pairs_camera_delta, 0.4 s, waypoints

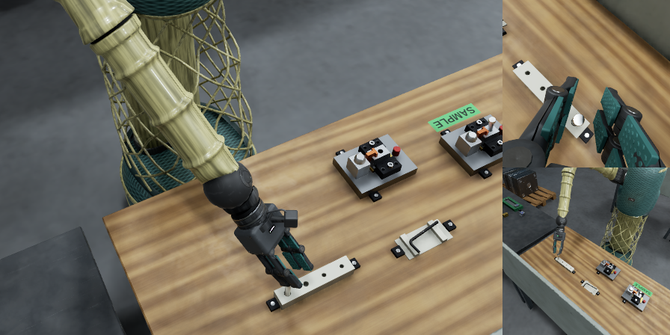R 81 199 1094, 53 74 42, -53 67 -51, 32. Base. Camera 1123, 0 -61 -79

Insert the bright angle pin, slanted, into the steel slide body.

position x=+0 y=+23 z=+29 rotation rx=-0.5 ry=+0.0 rz=+0.0
